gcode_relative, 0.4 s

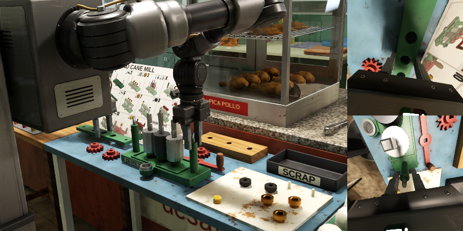R 414 -173 120, 0 -1 -100, 100 -2 0, 34. L 476 332 31, -1 0 -100, 100 0 -1, 48. Base. Camera -442 -908 557, 69 65 -30, 67 -74 -5

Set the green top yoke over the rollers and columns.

T1 G91 G1 X-1.4 Y-27.1 Z36.9 A0.0 B0.2 C0.0 S33.8
T2 G91 G1 X-3.3 Y-27.2 Z80.2 A0.0 B0.1 C-0.2 S37.8
